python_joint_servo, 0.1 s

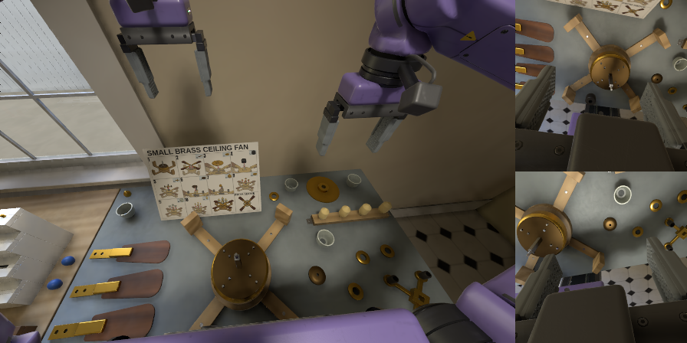R joints 150 51 71 106 6 -137 108, 372 -203 460, 0 0 -100, 0 -100 0, 94. L joints 152 13 53 62 21 -137 89, 477 112 536, 0 0 -100, 0 -100 0, 94. Torso joints 760. Base. Camera 129 -7 674, 66 -6 -75, -9 -100 0
right.servo_j([2.620, 0.882, 1.244, 1.855, 0.102, -2.395, 1.890])
right.gripper.move(0.094)
left.servo_j([2.660, 0.228, 0.919, 1.085, 0.362, -2.385, 1.552])
left.gripper.move(0.094)
torso.move(0.760)
base.move(0.000, 0.000, 0.000)

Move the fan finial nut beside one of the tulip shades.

right.servo_j([2.619, 0.880, 1.244, 1.853, 0.101, -2.394, 1.889])
left.servo_j([2.657, 0.271, 0.919, 1.130, 0.299, -2.341, 1.514])
